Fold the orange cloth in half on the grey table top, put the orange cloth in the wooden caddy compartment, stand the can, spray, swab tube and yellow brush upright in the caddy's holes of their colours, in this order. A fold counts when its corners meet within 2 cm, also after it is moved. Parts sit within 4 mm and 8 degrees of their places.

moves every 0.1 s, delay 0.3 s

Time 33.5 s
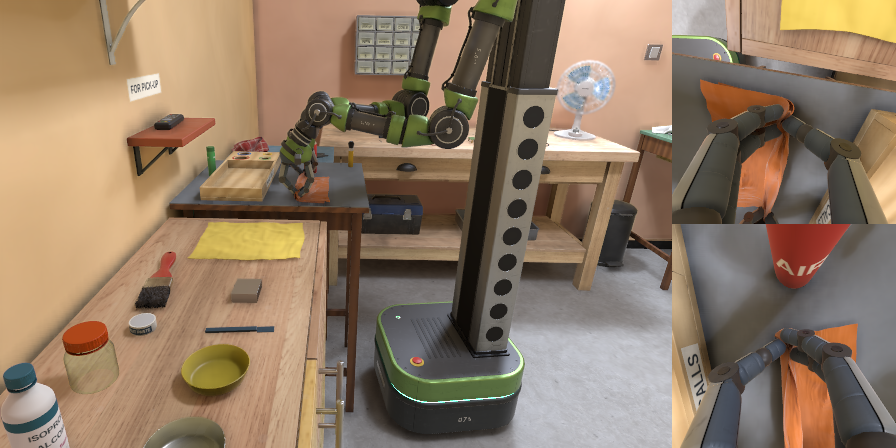C523 R472602617503596528600497499006t500489643i512508646m488517645e562551646 L471602565503600501400503494007t500512643i512487645m488488645e572551551

Rt500496500i500506500 L500498500m500496500
R500497500 L500498500
L500497500
hold
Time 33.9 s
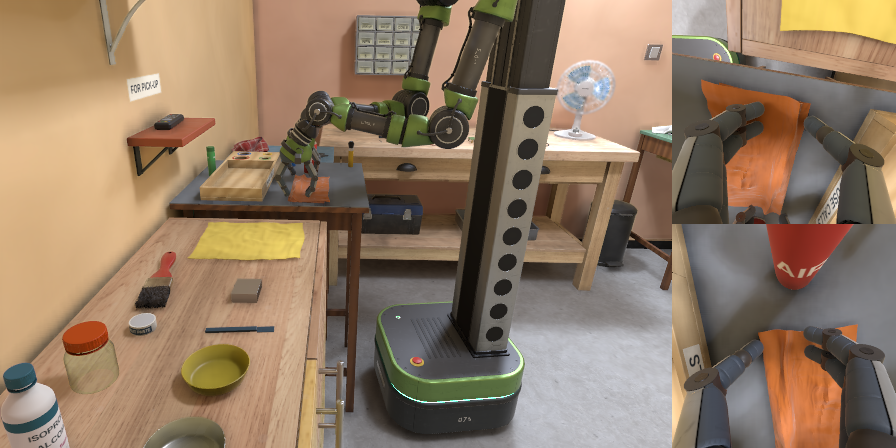C523 R471601617503596527600497499045t500468646i512531647m488530647e562551646 L471602565503600501400503494045t500531645i512470647m488469647e572551551

hold
hold
hold
hold
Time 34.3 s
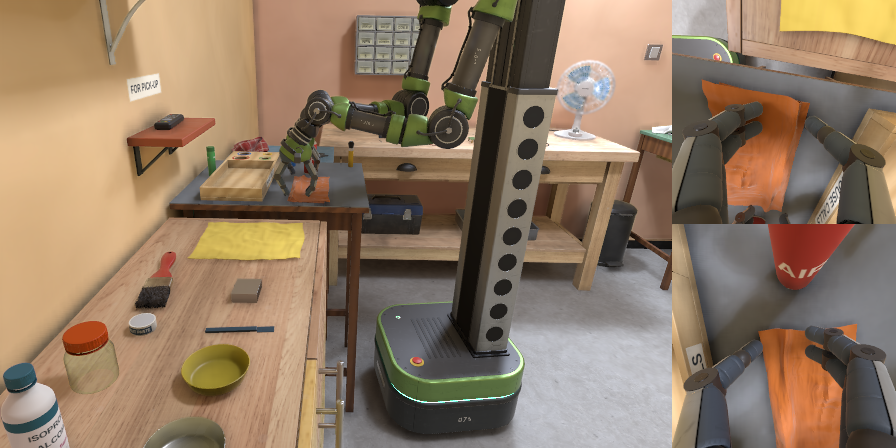C523 R471601617503596527600497499046t500468646i512531647m488531647e562551646 L471601565503600501400503494045t500532645i512469647m488469647e572551551

R502499500
L502499501
hold
hold
L501499500
R501499501
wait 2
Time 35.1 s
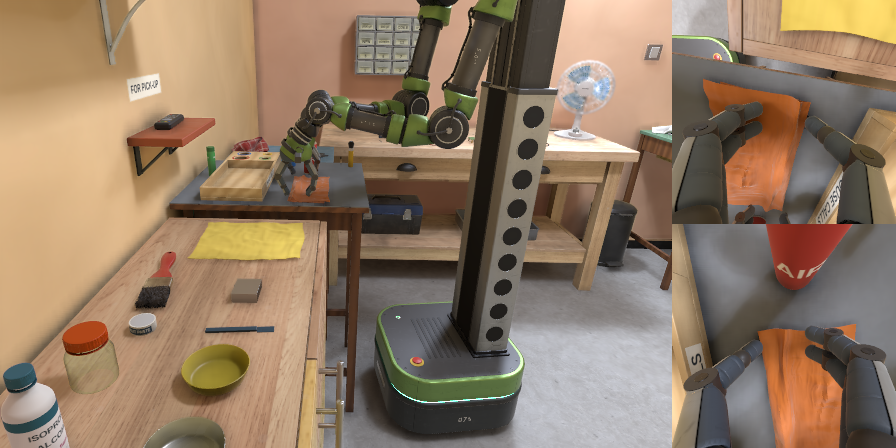C523 R471601618503596527600497499046t500468646i512531647m488531647e562551646 L471601566503600501400503494045t500532645i512469647m488469647e572551551

R500500500500500504500 L500499500499500504500
R499500499500500508500 L499499500499500508500
R499500499500500512500 L498500499499500512500
R499500499500500513500 L498500499499500513500
R500503499500500510500 L498503499499500511500
R499506499500500507500 L498506500
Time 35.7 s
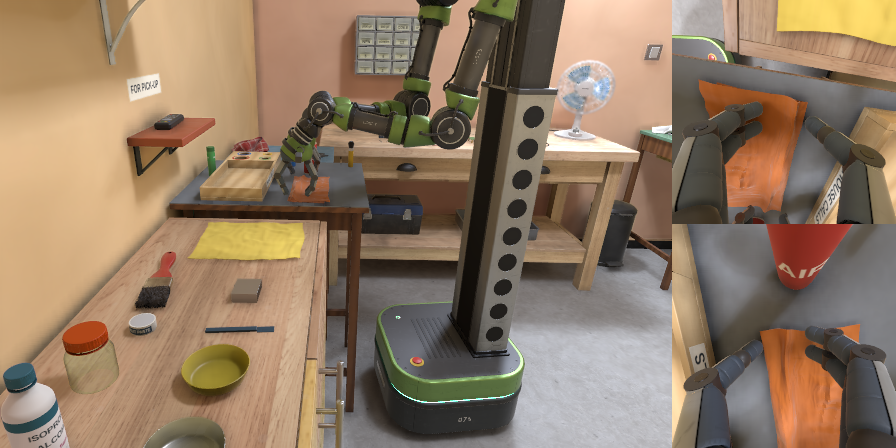C523 R471601617496596527600504499046t500468646i512531647m488531647e564551647 L470601565496600500400496494045t500532645i512469647m488469647e575551550

R498506500 L495506500500500503500
R497504500 L492504500
R496501500 L490500500
R496499501 L491499500
